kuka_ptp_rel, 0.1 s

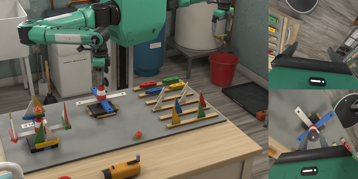R joints 91 90 -83 120 94 -97 -16, 418 -481 1011, -1 0 -100, -73 68 0, 40. L joints 105 58 -86 120 -75 100 -116, 470 261 1095, 0 1 -100, 0 100 1, 110. Torso joints 613. Base. Camera 1748 -1349 1833, -68 55 -48, 62 78 1

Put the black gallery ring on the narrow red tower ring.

R: PTP_REL {A1 -0.25, A2 0.10, A3 -0.14, A4 0.06, A5 -0.20, A6 0.35, A7 -0.06}
R: GRIP(0.2)
